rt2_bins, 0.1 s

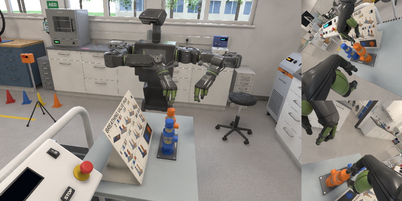R 489 160 244, 1 0 -100, 77 64 1, 13, tips 13 32 123, 27 58 128, 3 63 128, -10 41 57, -21 41 51. L 420 319 242, -1 0 -100, -76 65 1, 22, tips 12 -26 122, 28 -63 129, 4 -63 128, -10 -42 57, -22 -41 52. Base. Camera 1455 216 692, -89 -15 -43, -18 98 3

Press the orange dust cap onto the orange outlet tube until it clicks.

0 117 120 137 128 128 128 114 128 128 128 127 128 128 129 130 128 128 128 128 128 128 128 128 128 128 128 128 128 114 128 128 128 128 128 128 128 128 128 128 128 128 128 128 130 128 128 128
